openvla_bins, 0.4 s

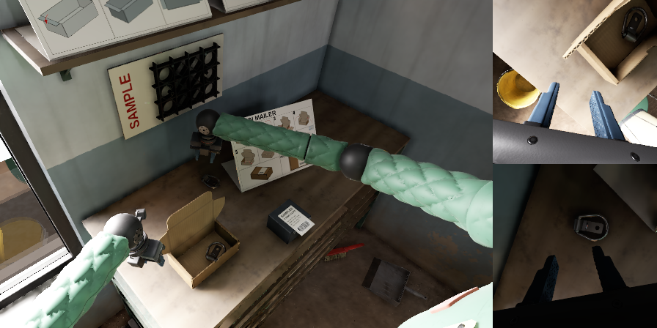R -162 -23 1254, -17 57 80, 98 19 7, 46. L -270 279 933, 10 57 82, 97 11 -20, 41. Base. Camera 1026, 7 -72 -69

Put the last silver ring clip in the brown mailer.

114 148 169 123 178 173 106 126 128 127 127 131 130 95 128 128 128
